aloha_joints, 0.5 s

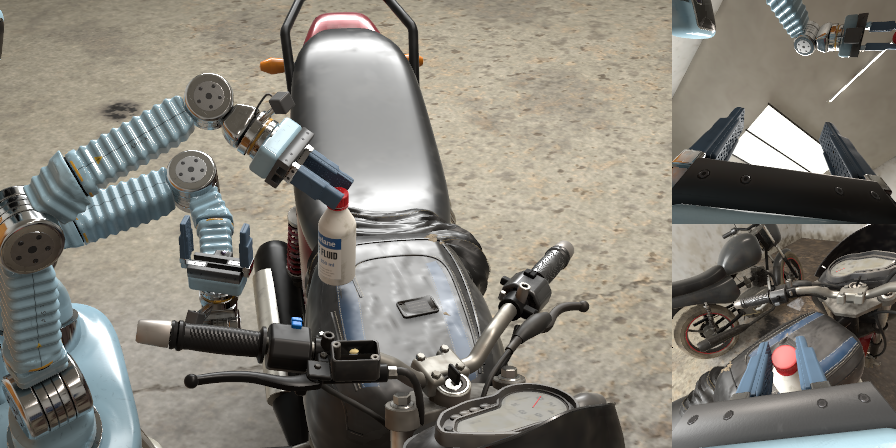R joints 72 -15 82 76 -51 65 -130, 509 -320 1065, 69 -56 -45, -63 -78 0, 31. L joints 6 73 48 116 93 115 -161, 379 -55 839, 0 0 100, 87 -50 0, 94. Torso joints 243. Camera 82 -1582 1961, 26 77 -58, 95 -31 1
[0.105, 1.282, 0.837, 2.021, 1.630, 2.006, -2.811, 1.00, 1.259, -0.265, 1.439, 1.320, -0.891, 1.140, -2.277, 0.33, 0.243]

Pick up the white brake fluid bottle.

[0.105, 1.282, 0.837, 2.021, 1.631, 2.006, -2.810, 1.00, 0.694, -0.385, 1.094, 1.545, -0.737, 1.073, -2.333, 0.01, 0.243]
